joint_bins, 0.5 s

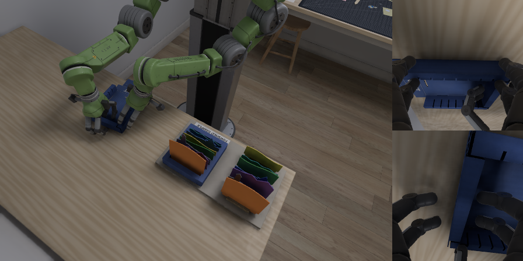R joints -8 -1 56 44 144 121 -53, 532 -111 833, -2 10 -99, -94 -34 -2, 48, tips 18 -32 131, 18 31 131, -18 32 130, -18 -31 130. L joints -24 -21 60 66 160 114 -1, 438 -49 861, 5 -36 -93, 99 15 0, 116, tips 18 66 147, 18 -66 147, -18 -66 147, -18 66 146. Torso joints 729. Base. Camera 811 417 1574, -50 -26 -82, -54 84 6

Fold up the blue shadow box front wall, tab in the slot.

129 103 162 140 109 159 112 96 128 128 128 128 128 128 128 128 128 128 128 128 128 128 128 128 128 128 128 234 128 128 128 128 128 128 128 128 128 128 128 128 128 128 128 128
